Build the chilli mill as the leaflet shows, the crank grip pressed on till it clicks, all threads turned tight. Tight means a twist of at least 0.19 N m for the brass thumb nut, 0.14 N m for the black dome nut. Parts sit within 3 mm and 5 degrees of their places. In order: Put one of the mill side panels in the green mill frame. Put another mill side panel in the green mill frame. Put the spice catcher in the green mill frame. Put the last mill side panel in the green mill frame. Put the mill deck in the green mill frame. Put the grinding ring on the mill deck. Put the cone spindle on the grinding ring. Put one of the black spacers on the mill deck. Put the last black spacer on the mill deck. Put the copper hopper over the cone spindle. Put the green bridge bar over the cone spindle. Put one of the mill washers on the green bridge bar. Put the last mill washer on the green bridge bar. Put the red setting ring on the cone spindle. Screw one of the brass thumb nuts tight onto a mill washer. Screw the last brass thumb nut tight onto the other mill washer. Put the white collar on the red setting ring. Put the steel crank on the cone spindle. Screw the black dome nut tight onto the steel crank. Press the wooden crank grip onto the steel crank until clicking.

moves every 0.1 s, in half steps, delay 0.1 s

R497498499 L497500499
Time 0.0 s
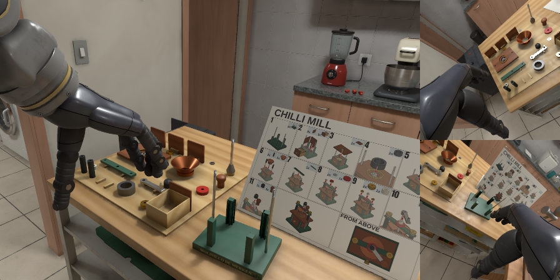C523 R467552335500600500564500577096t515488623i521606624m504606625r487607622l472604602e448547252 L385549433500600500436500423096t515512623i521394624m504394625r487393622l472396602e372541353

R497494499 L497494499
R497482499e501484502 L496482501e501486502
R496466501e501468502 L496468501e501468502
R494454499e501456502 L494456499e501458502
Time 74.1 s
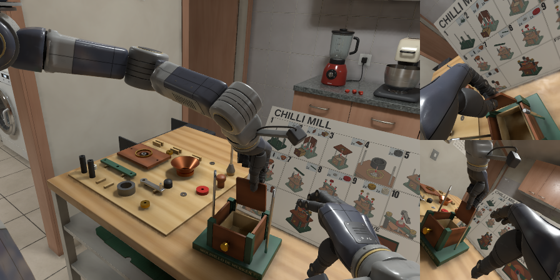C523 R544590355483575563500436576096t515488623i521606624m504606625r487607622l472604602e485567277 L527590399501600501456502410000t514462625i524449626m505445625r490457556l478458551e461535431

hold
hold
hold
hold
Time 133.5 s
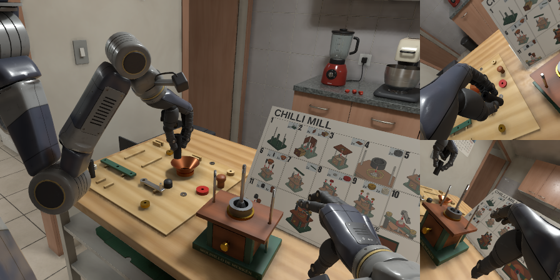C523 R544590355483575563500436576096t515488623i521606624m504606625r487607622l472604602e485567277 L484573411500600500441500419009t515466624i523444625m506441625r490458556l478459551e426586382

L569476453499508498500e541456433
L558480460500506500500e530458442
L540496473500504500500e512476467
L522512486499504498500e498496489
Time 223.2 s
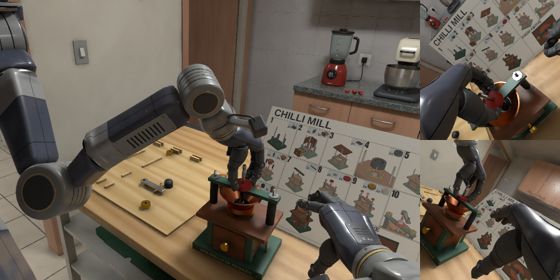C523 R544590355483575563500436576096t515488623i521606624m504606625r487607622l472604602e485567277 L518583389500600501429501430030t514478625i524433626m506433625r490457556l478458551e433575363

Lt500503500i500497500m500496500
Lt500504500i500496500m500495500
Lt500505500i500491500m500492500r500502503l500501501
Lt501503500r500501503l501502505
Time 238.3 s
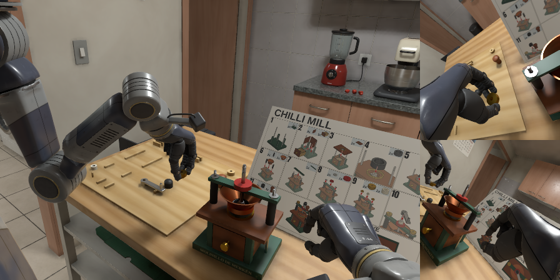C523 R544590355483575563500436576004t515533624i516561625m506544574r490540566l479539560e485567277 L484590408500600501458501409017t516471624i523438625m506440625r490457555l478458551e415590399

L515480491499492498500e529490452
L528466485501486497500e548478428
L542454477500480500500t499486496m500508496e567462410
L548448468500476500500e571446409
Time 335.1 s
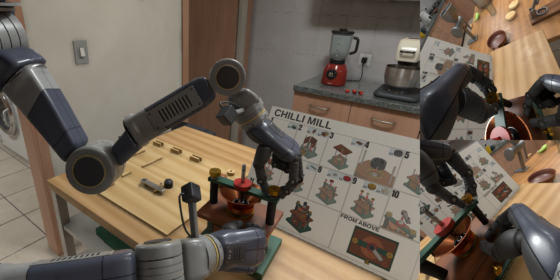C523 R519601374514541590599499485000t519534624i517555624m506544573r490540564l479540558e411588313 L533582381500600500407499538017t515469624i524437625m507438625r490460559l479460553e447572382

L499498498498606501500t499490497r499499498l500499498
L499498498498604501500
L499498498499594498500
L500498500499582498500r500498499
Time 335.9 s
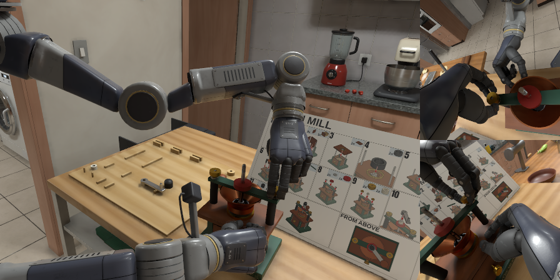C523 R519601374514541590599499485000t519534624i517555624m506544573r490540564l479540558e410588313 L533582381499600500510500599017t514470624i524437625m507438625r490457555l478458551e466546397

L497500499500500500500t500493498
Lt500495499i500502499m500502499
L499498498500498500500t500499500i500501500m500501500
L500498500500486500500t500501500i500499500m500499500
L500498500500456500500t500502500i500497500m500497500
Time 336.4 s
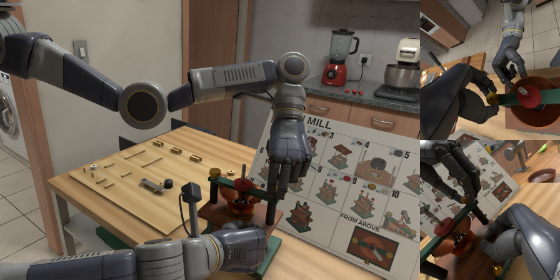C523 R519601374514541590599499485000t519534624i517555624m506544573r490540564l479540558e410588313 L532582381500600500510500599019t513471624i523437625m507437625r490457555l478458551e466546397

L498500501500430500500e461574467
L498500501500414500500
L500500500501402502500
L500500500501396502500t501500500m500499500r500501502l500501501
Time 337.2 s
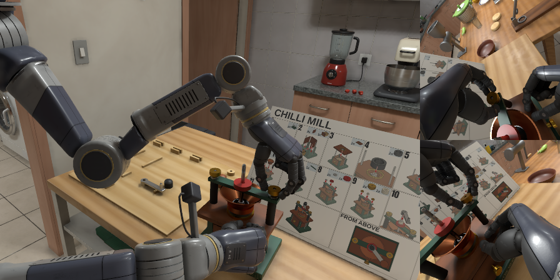C523 R519601374514541590599499485000t519534624i517555624m506544573r490540564l479540558e411588313 L533582381500600500412500547024t514473624i523434625m507434625r490458559l479460554e447572383

L502498499500394500500r500501505l501500504
L502500499501394502500r500500502l500500502
L502500499501394502500t500499500i500499500
L502500499501394502500t500495500i500503500m500504500
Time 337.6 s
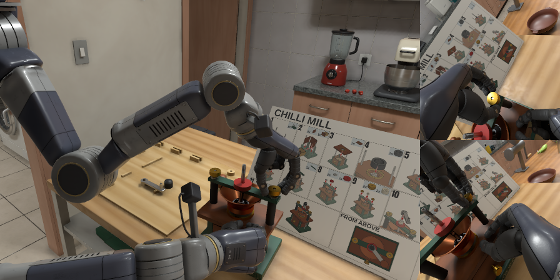C523 R519601374514541590599499485000t519534624i517555624m506544573r490540564l479540558e411588313 L533582381500600499405500468025t515473624i523434625m507434625r490460565l479461559e443573374

L500500500501394502500
L500498500501424502500t501500500
Lt501497499i500499500m500499500
L499500503500522500500t501493498i500501500m500502499r500500499l501500499
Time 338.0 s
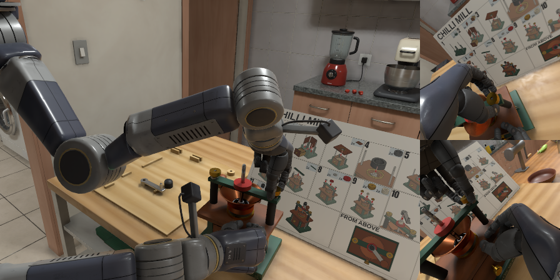C523 R519601374514541590599499485000t519534624i517555624m506544573r490540564l479540558e411588313 L533582381500600500454500411020t514472625i523436625m507437625r490460566l478461559e450562367

L499500503500572500500t501491498r500500497l501500497
L498500501500600500500t501493498
L499500503500606500500t499493498r500500497
L499498503500608500500t499492498i500501499m499503499r500500497l500500498
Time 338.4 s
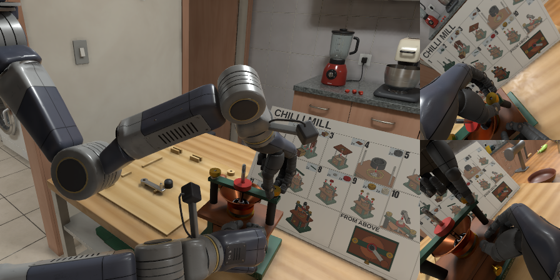C523 R519601374514541590599499485000t519534624i517555624m506544573r490540564l479540558e411588313 L533582380500600500424500435018t517470624i523437625m507437625r490460563l479461557e445570371

L499498503499608498500t498491498i500502499l500500498
L499498503499608498500t498491498i499503499m500504499r500500497l501499498e512502535
L501498502499608498500r500500497l501499498
L501498502499608498500t497491497i499504499m500505498l500499498
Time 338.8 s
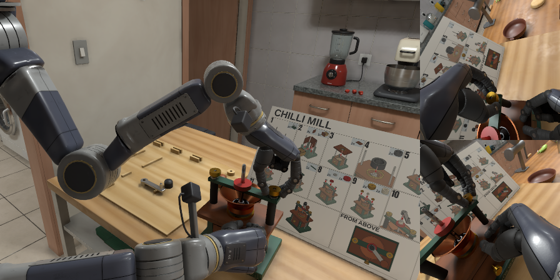C523 R519601374514541590599499485000t519534624i517555624m506544573r490540564l479540558e411588313 L532582380499600500400499500017t517469624i524437625m506437625r490460561l479461555e444574379

L501498502499608498500r500499498l500500498
L501498502499608498500l500499498
L501498502499608498500
L503498501497600499500i500503499r499499499l500499499
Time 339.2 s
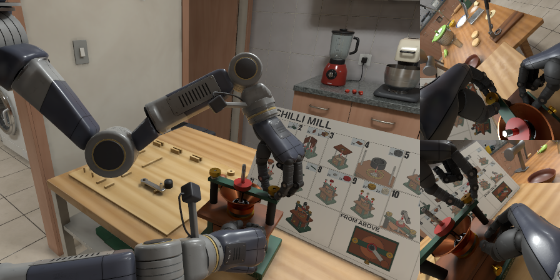C523 R519601374514541590599499485000t519534624i517555624m506544573r490540564l479540558e411588313 L532582380499600501439499579017t516469624i523438625m506437625r491459558l479459552e454566388

L503498501497588499500
L502498499499578498500
L500498500499550498500i500502500r500499499
L500496500497520499500
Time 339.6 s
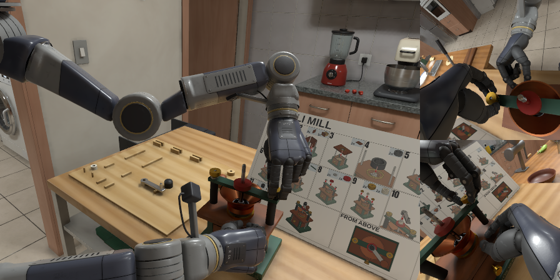C523 R519601374514541590599499485000t519534624i517555624m506544573r490540564l479540558e411588313 L532582381500600501502499600017t516469624i523438624m506437624r490459557l478458551e465549396

hold
L502498499
hold
Lt497490497r500499500
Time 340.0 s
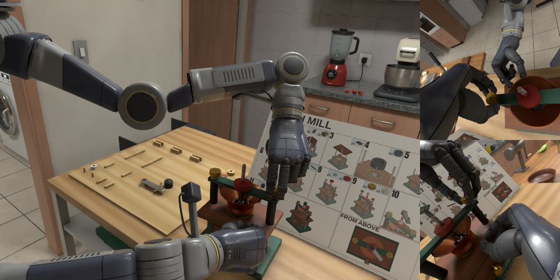C523 R519601374514541590599499485000t519534624i517555624m506544573r490540564l479540558e411588313 L532582381500600500511500599017t516469624i524438625m506437625r490458556l478458551e466546397

Lt497492498
L502498499500498500500t499497499i500501499m500502499
L502496499500494500500t500501500i500499500m500499500r500501500
L502496499500470500500t500502500i500498500m500498500
L500498500500440500500e466568472
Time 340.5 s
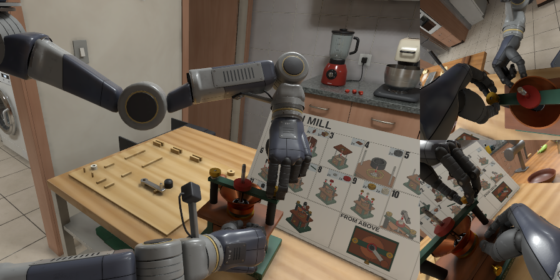C523 R519601374514541590599499485000t519534624i517555624m506544573r490540564l479540558e411588313 L532582381500600500509500600019t516470624i524437625m506436625r490457556l478458551e466547397

L497502499500420500500i500499500
L497502499501406502500
L500500500501398502500
L500498500500394500500
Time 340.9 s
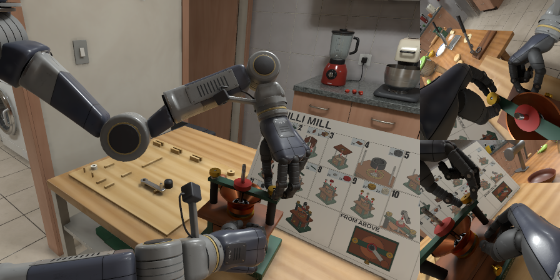C523 R519601374514541590599499485000t519534624i517555624m506544573r490540564l479540558e411588313 L532582381500600500453500588022t516472624i524435625m506435625r490458556l478458551e457563390

L500498500500394500500
L500500500500394500500i500499500m500499500r500501502l500501502e458530455
L502500499500394500500
L502500499498394501500
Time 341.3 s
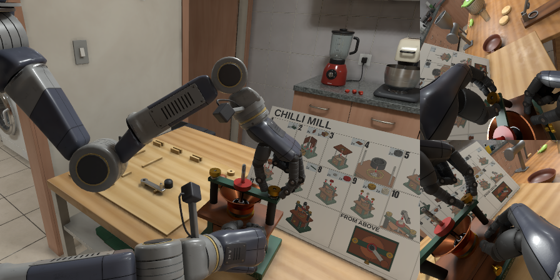C523 R519601374514541590599499485000t519534624i517555624m506544573r490540564l479540558e411588313 L533582381500600500404500526022t516472624i524435625m506435625r490459557l478459551e445573381

L500500500499394503500r500500501l500500501
L500500500501394502500
L502500499501394502500t499497501i500504501m500504501r500501508l501502507
L502500499501394502500t499501501
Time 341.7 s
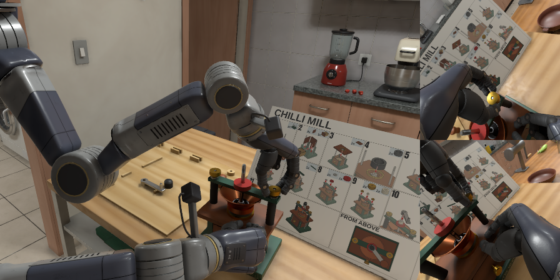C523 R519601374514541590599499485000t519534624i517555624m506544573r490540564l479540558e411588313 L533582381500600499414499448023t516472624i524434625m506434625r490459559l478459553e444572372

L500498500501408502500t500499500i500501500m500501500
L500498500501450502500t501495499i499500499r500499501l500500501
L499500503500500500500t501491497i499502498m500501498r500500498l500499498
L499500503500554500500t501488497i499504499m500503499r500500497l501500497
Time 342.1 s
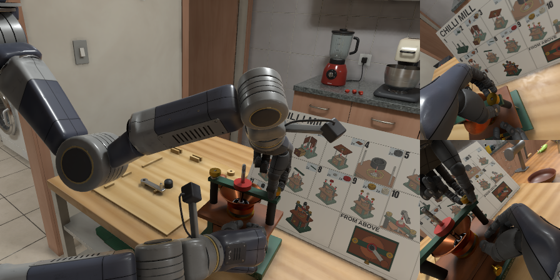C523 R519601374514541590599499485000t519534624i517555624m506544573r490540564l479540558e411588313 L533582380500600500460500408021t515472625i524436625m506436625r490460566l479461560e451562367

L499500503500592500500t501489497m500503499r500500497l501500497
L499500503500606500500t500489497i500504499m500504499r500500497l501500497
L499500503500608500500r500500497
L499498503499608498500i499505499r500500497l500500498
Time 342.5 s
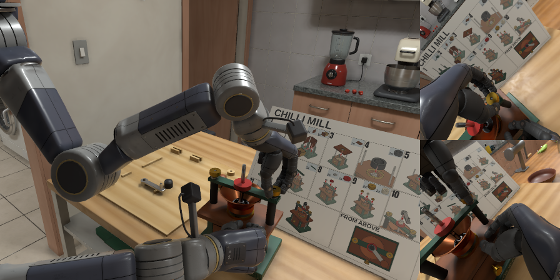C523 R519601374514541590599499485000t519534624i517555624m506544573r490540564l479540558e411588313 L533582380499600500417499444017t516470624i523437625m506437624r491460562l479461556e444571372

L499498503499608498500r500500497l500500498e505508535
L501498502501608497500t498490498l500500498
L501498502499608498500r500499497l500499498
L501498502499608498500
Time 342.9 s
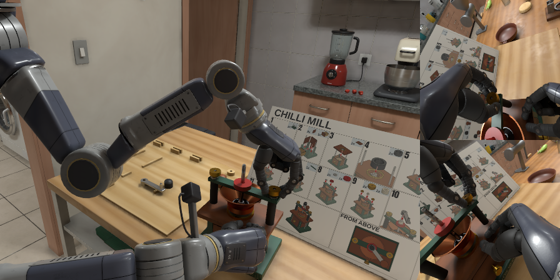C523 R519601374514541590599499485000t519534624i517555624m506544573r490540564l479540558e411588313 L533582380499600501402499522017t516469624i523438625m506437625r491460559l479461554e445573380

L501500502499608498500
L501500502497608499500t498490497r499499499l500499499
L501498502497606499500e557426540
L500498500498594497500
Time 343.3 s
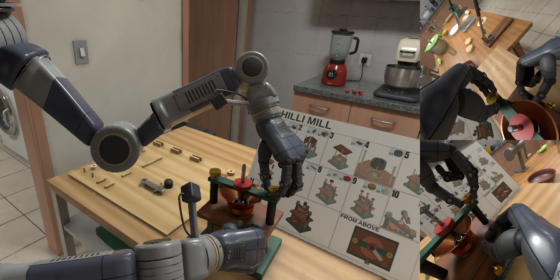C523 R519601374514541590599499485000t519534624i517555624m506544573r490540564l479540558e411588313 L532582380499600501440499580017t516469624i523438625m506437625r491459557l479460552e456564390

L500498500498582497500r500498499l500499499
L500498500497562499500
L500498500498532501500
hold
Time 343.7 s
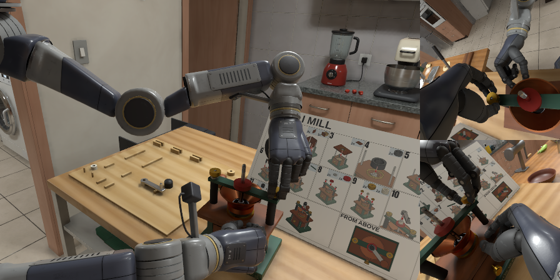C523 R519601374514541590599499485000t519534624i517555624m506544573r490540564l479540558e411588313 L532582381500600500507500600017t516469624i523438625m506437625r490457556l478458551e466547396

hold
hold
hold
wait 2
L498498501
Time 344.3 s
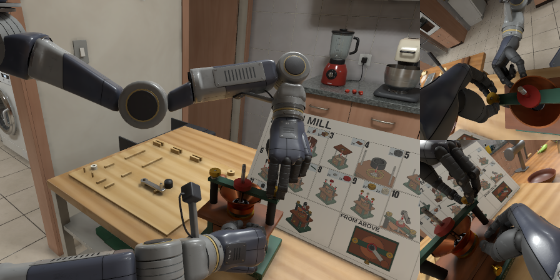C523 R519601374514541590599499485000t519534624i517555624m506544573r490540564l479540558e411588313 L532582381499600500511500599017t515469624i523438625m506437625r490457556l478458551e467546397

hold
hold
L500500500500498500500t499493498i500504499
L500500500500490500500t499497499i500501499m500502499
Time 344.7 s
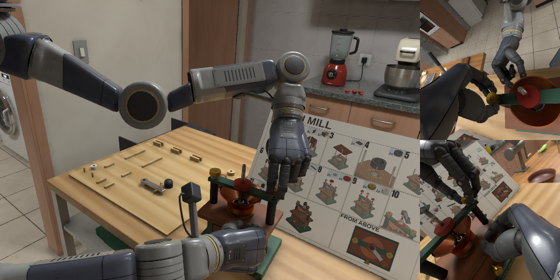C523 R519601374514541590599499485000t519534624i517555624m506544573r490540564l479540558e410588313 L532582381499600500511500599017t515469624i523438625m506437625r490457556l478458551e466546397

L500498500500462500500t500501500i500499500m500499500
L500500500500434500500t500502500i499498500m500498500
L501500502500418500500t500502500i499497500m500497500
L500500500500406500500
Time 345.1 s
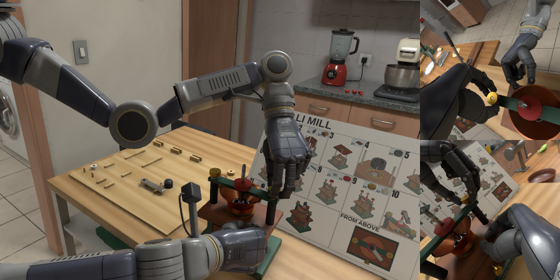C523 R519601374514541590599499485000t519534624i517555624m506544573r490540564l479540558e410588313 L533582381500600500475500597021t514472624i523436625m506435625r490457556l478458551e462555394

L498500501501396502500t501501500i500499500m500499500e443566453
L498500501501394502500i500499500r500501501l500501501
L500500500500394500500
L500500500500394500500r500501502l501501502
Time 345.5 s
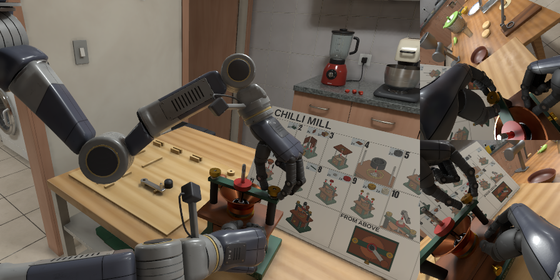C523 R519601374514541590599499485000t519534624i517555624m506544573r490540564l479540558e411588313 L532582381499600500414500551024t515473624i523433625m506434625r490458556l478459551e450570385

L502498499500394500500r500501504l501502503
L502498499500394500500l501501505
L500500500501394502500i501500500
L500500500501394502500r500500502l500500503
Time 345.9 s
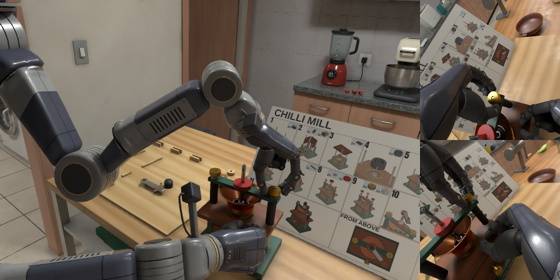C523 R519601374514541590599499485000t519534624i517555624m506544573r490540564l479540558e411588313 L533582381500600499402500482024t515473624i523433625m506434625r490459560l479461554e443574377

L502500499501394502500t500495500i500505500m500504500r500501506l500500504
L502500499501394502500i500505500r500501505
L500500500501416502500t500499500i500501500m500499500
L501498502501458502500t502495498i500500499m500499499r499500500l500500499
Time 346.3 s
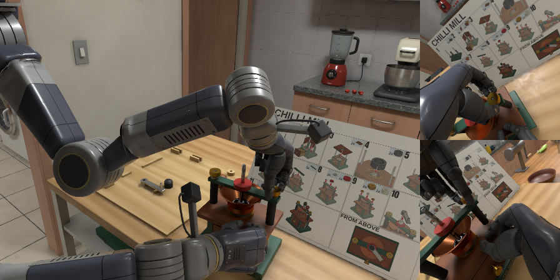C523 R519601374514541590599499485000t519534624i517555624m506544573r490540564l479540558e411588313 L532582381500600500451500413020t513472625i524437625m506437625r490460566l479461560e448566369

L501500502501510502500t503491497i499501499m500501499r500500497l500500497
L501500502498564501500t503488497i499503499m500504499r500500497l501500497e471538511
L501498502498596501500r500500497l501499497
L499498503500606500500i500504499r500500497
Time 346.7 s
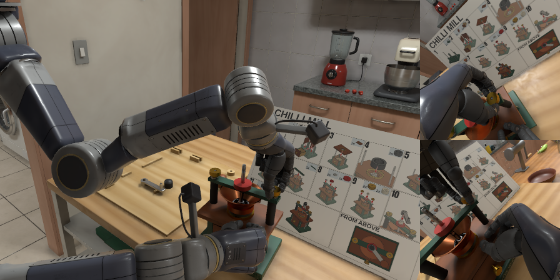C523 R519601374514541590599499485000t519534624i517555624m506544573r490540564l479540558e411588313 L533582381500600499442499419019t514471624i523437625m506437624r490460563l479461557e447566368

L501498502502608499500t500490498i500505499m500502500l500500498
L501498502501610497500m500503499r500500497l500500498
L501498502499610498500t499490497l500500498
L501498502500608500500t499489497i499506498m500503499r500499497l500499498
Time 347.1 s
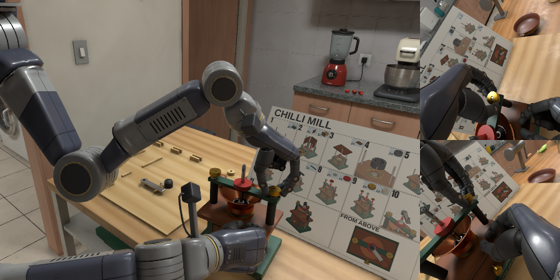C523 R519601374514541590599499485000t519534624i517555624m506544573r490540564l479540558e411588313 L532582381500600500400500495017t516469624i524436625m506438624r490460560l479460554e443574376

L500498500500608500500i499507498l500499498
L500498500499610498500
L500498500497610499500m500504499r500499498l500499498e556448541
L500498500497610499500
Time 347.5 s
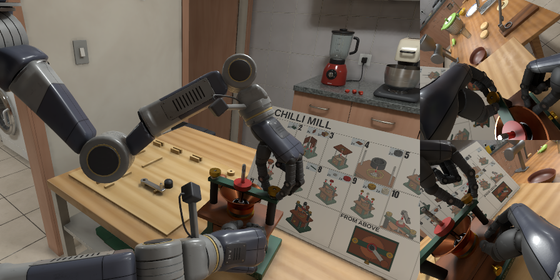C523 R519601374514541590599499485000t519534624i517555624m506544573r490540564l479540558e411588313 L533582381500600501428499569017t514469624i524436625m506438624r490459558l478459552e450570386

L498498501497604499500
L498498501499590498500r499498499
L498498501499578498500
L498498501500554500500
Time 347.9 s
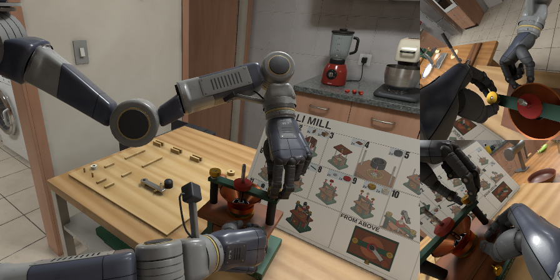C523 R519601374514541590599499485000t519534624i517555624m506544573r490540564l479540558e411588313 L533582381500600500493500600017t514469624i524437625m506438625r490458556l478458551e462554394

L498498501500524500500
hold
hold
L498498501500498500500t500493498i499504499m500503499
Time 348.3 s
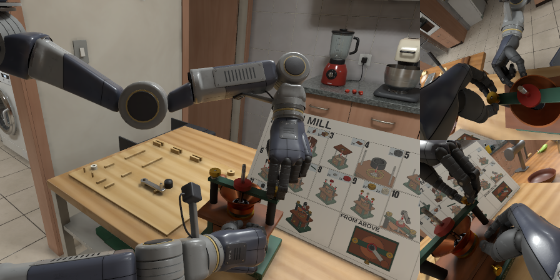C523 R519601374514541590599499485000t519534624i517555624m506544573r490540564l479540558e410588313 L533582381500600500511500599017t514469624i524437625m506438625r490457556l478458551e466546397

L498498501500490500500t500498500i500501500m500501500
L498498501500462500500t500501500i500499500m500499500
L498498501500434500500t500502500i500498500m500498500
L498500501500416500500t501502500i500497500m500498500
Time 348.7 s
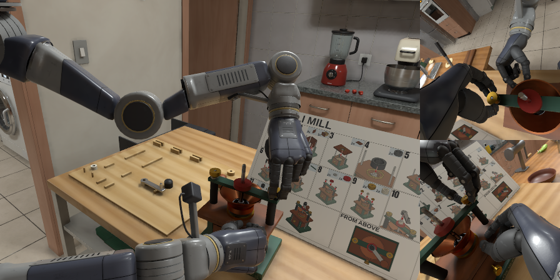C523 R519601374514541590599499485000t519534624i517555624m506544573r490540564l479540558e410588313 L533582381500600500491500600020t513471624i524436625m506436625r490457556l478458551e464551396

L500502500498404501500i500498500e448574457
L500500500498396501500i500500499m500500499
L500500500501394502500t500501500i500501500r500501502l500501501
L500500500501394502500t501501500m500499500r500502504l500502504
